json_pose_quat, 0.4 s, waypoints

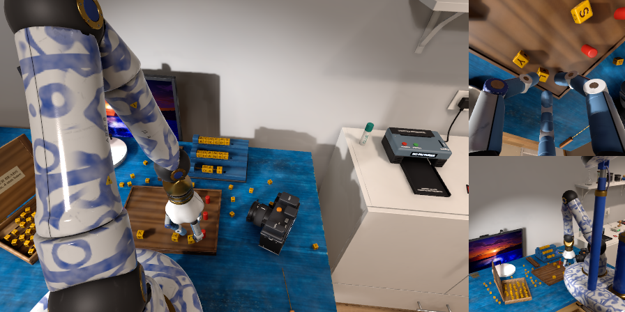R 345 -43 62, 3 -8 -100, 17 -98 9, 25, tips 0 -21 146, 18 10 146, -18 10 147. Base. Camera -78 -167 731, 73 3 -68, 7 -100 3
{"arm": {"position": [0.345, -0.043, 0.062], "rotation": [0.042, 0.995, 0.088, 0.011], "gripper": 0.025, "thumb": [0.000, -0.021, 0.146], "index": [0.018, 0.010, 0.146], "middle": [-0.018, 0.010, 0.147]}, "base": [0.000, 0.000, 0.000]}

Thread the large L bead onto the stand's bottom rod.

{"arm": {"position": [0.341, -0.042, 0.061], "rotation": [0.040, 0.996, 0.081, 0.007]}}
